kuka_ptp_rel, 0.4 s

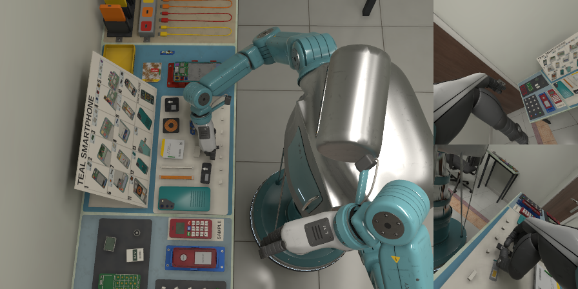R joints 8 39 -19 109 70 -78 -49, 335 -205 843, -12 2 -99, 24 97 -1, 0, tips 18 35 106, 18 57 108, 6 44 66. L joints 166 42 -82 97 121 -115 64, 256 198 1483, 0 0 -100, -100 0 0, 96, tips 15 12 123, 21 -106 124, 4 -106 125. Torso joints 365. Base. Camera 387 268 2296, -4 -32 -95, -97 24 -4

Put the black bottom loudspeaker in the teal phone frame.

R: PTP_REL {A1 -2.24, A2 1.38, A3 2.74, A4 2.65, A5 0.32, A6 0.98, A7 3.78}
R: GRIP(0.0)
